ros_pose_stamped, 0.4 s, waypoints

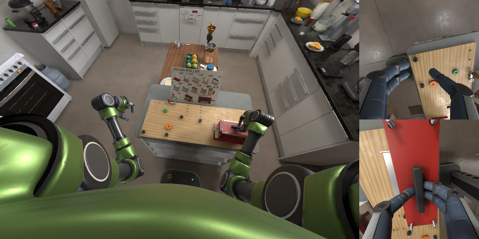R 485 -352 1078, -6 3 -100, -100 4 6, 15, tips 0 -16 145, 12 16 146, -12 16 147. L 452 391 1138, 0 0 -100, 95 -30 0, 40, tips 0 29 146, 12 -28 147, -12 -28 147. Base. Head 8 62. Camera 97 9 1825, 47 6 -88, 13 -99 0
right_pose: {position: {x: 0.4853, y: -0.3519, z: 1.0778}, orientation: {x: 0.691, y: -0.722, z: -0.032, w: 0.013}}
right_gripper: {position: 0.0149}
right_thumb: {thumb_x: 0.0000, thumb_y: -0.0162, thumb_z: 0.1450}
right_index: {index_x: 0.0115, index_y: 0.0158, index_z: 0.1462}
right_middle: {middle_x: -0.0115, middle_y: 0.0157, middle_z: 0.1471}
left_pose: {position: {x: 0.4520, y: 0.3910, z: 1.1385}, orientation: {x: -0.806, y: -0.592, z: -0.001, w: 0.000}}
left_gripper: {position: 0.0397}
left_thumb: {thumb_x: 0.0000, thumb_y: 0.0289, thumb_z: 0.1456}
left_index: {index_x: 0.0115, index_y: -0.0278, index_z: 0.1469}
left_middle: {middle_x: -0.0115, middle_y: -0.0279, middle_z: 0.1471}
base: {forward: 0.0000, left: 0.0000, turn_left: 0.000}
head: {pan: 0.133, tilt: 1.081}

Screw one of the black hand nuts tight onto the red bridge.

right_pose: {position: {x: 0.4515, y: -0.4045, z: 1.1448}, orientation: {x: 0.730, y: -0.683, z: -0.012, w: 0.003}}
right_gripper: {position: 0.0289}
right_thumb: {thumb_x: 0.0000, thumb_y: -0.0237, thumb_z: 0.1450}
right_index: {index_x: 0.0115, index_y: 0.0219, index_z: 0.1462}
right_middle: {middle_x: -0.0115, middle_y: 0.0227, middle_z: 0.1466}
left_pose: {position: {x: 0.5135, y: 0.2526, z: 1.0740}, orientation: {x: -0.884, y: -0.468, z: -0.002, w: 0.000}}
left_gripper: {position: 0.0399}
left_thumb: {thumb_x: 0.0000, thumb_y: 0.0294, thumb_z: 0.1462}
left_index: {index_x: 0.0115, index_y: -0.0284, index_z: 0.1468}
left_middle: {middle_x: -0.0115, middle_y: -0.0281, middle_z: 0.1470}
base: {forward: -0.0001, left: 0.0001, turn_left: 0.000}
